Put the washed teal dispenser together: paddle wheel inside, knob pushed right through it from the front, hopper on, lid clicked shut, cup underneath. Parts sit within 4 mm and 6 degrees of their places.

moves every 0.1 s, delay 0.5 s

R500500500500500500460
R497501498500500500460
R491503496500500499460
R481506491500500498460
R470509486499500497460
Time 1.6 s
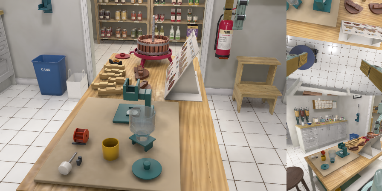C527 R586551509500600500509500600176e619380435

R462511481499500496460
R456513478499501495460
R454515477499501495460
R453515477499500496460
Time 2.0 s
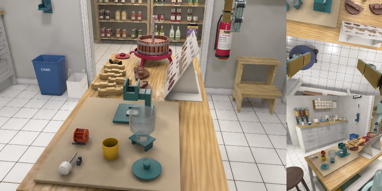C527 R582552507501600500509500600144e616381435

R453515477499500496460
R454514477499500496470
R453515477498500497500
R454516478498500497500
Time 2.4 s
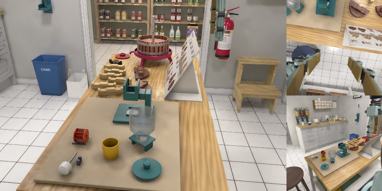C527 R565558498509600499510500599087e601385434

R454516478498501497500
R453516477498501497500
R454515477499501497500
R454516477499501497500
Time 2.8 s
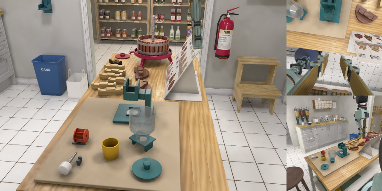C527 R545564489517599498510501599043e584392433

R454516477498500496500
R454516478498500496500
R454517478499501497500
R454517477499501497500
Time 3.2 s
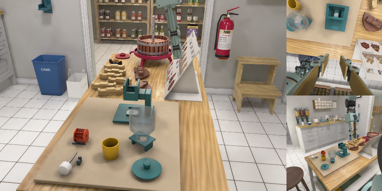C527 R526570479523597496511501599042e567401431

R454517478499500497500
R454518478498500497500
R455518478498501497500
R455519478499501497500
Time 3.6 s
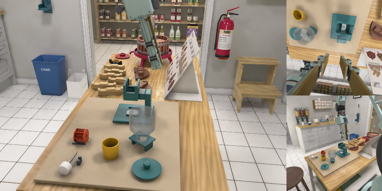C527 R506577469531595494512502599042e550413427

R455520478499501496500
R455520478499501496500
R455521479499501497500
R457521479499500497500
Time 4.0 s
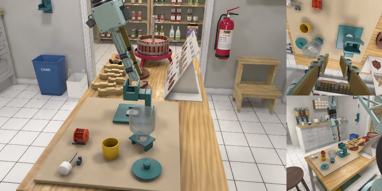C527 R487584459537593492513503599042e534428423

R457523479499500497500
R456526479498501496500
R460527481498501497500
R466528484499501497500
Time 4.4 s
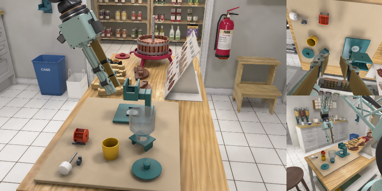C527 R468592450544589491514503599042e519448418

R477524489499501498500
R487520495
R496512499
R499505500500500501500
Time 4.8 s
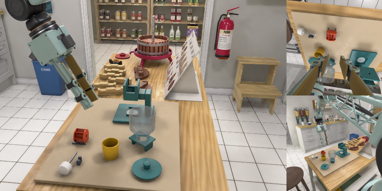C527 R450602441550586489515504599042e506473414

hold
hold
hold
hold
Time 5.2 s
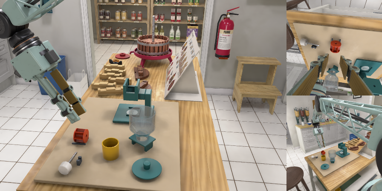C527 R443610437552584488516504599042e501490412

R501505500
R502511500
R503519499
R504523499
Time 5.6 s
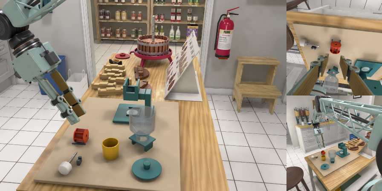C527 R443610437552585488516504599042e501490412

R503521499
R502516499
hold
R500502500
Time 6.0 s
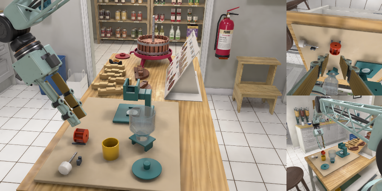C527 R444614437552585488516504599042e501492412

hold
R500500500500500500479
hold
hold
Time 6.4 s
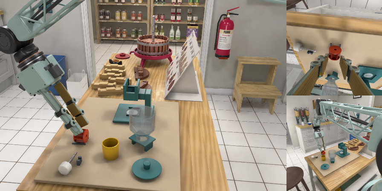C527 R445621437552585488516504599042e500496412

hold
hold
hold
hold
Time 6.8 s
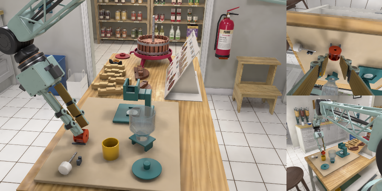C527 R445621437552585488516504599040e500495412

hold
R500494500
R500487500
R501474501500500501500
R503464503
R507456507501499501500
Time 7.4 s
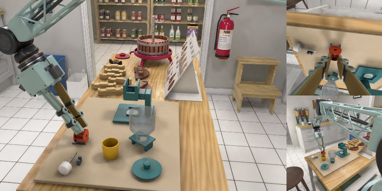C527 R445621437552585488516504599024e500495412

R511454512501499502500
R517456517501499502500
R523459523501499501500
R527466528501499500500
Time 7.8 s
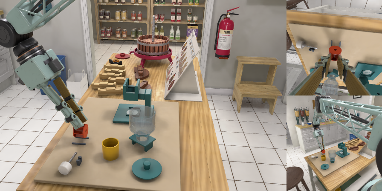C527 R445611437551585488516504599024e502486412

R530471531501499500500
R533476533501499501500
R534481534
R535485535501499500500
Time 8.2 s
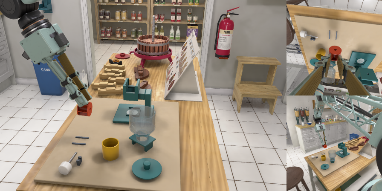C527 R452593444548587491514503599024e509465414

R535488536501499501500
R536489536
R536491536501499501500
R531498532
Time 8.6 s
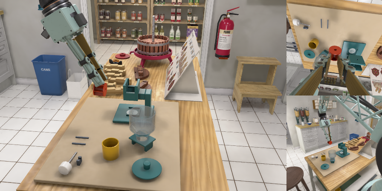C527 R466583458546588492513502599024e519449421

R527502527502499500500
R516508518
R509509508
R502507502
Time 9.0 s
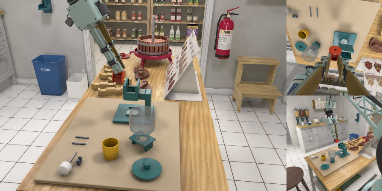C527 R480578473544589493512502599024e529439429

hold
hold
hold
R500505500
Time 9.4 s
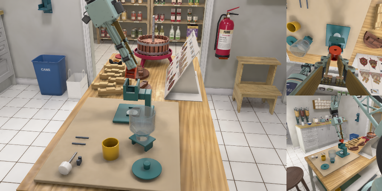C527 R489580481544590494511501599024e534437434

R500508500
R500508500
R501505500
R500506500500501497500
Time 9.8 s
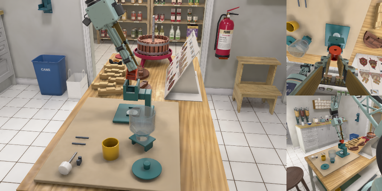C527 R488581481544590495511500599024e533438434

R497510501499501494500
R494516501499500493500
R496520500499499493500
R497522500
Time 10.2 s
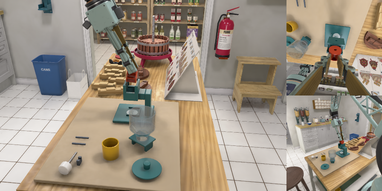C527 R489584481544589495511500599024e532439434

R498522500
R499515500
R499510500501500501500
R499505501
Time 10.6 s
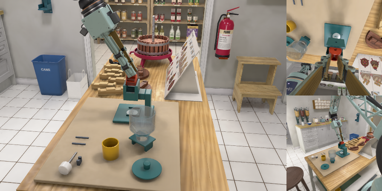C527 R487589481552585494511500599024e526451436

hold
R499501500
hold
hold
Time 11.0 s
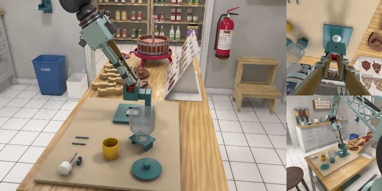C527 R487597481554584494511500599024e524457437

R499501500500500500508
hold
hold
hold
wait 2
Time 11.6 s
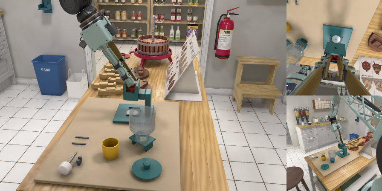C527 R487597481553584494512500599024e523457437

R500496500
R500490500
R500483499500499501500
R498478497500497502500
R494479489500493503500
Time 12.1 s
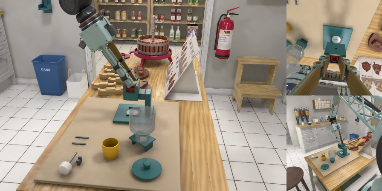C527 R486597481553584494511500599032e523457437

R488486478500488504500
R483495468500485505518
R480501464500484506500
R480505462499483507500
